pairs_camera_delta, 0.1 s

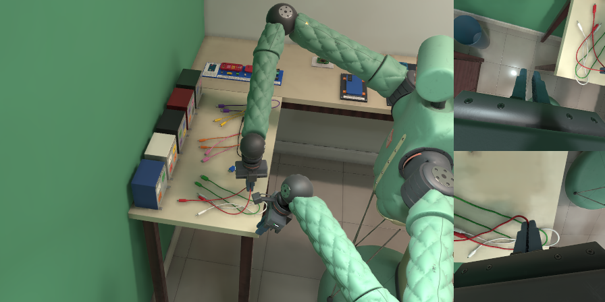R 85 134 1790, -1 73 69, 100 -4 6, 2. L 101 233 1465, -43 60 67, 18 -67 72, 12. Base. Camera 1366, 1 -73 -68

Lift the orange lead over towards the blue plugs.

R: position x=+15 y=+15 z=+16 rotation rx=+0.0 ry=+0.0 rz=+0.0 grip=-2 | L: position x=+0 y=+0 z=+0 | base forward=+0 left=+0 turn_left=+0.0
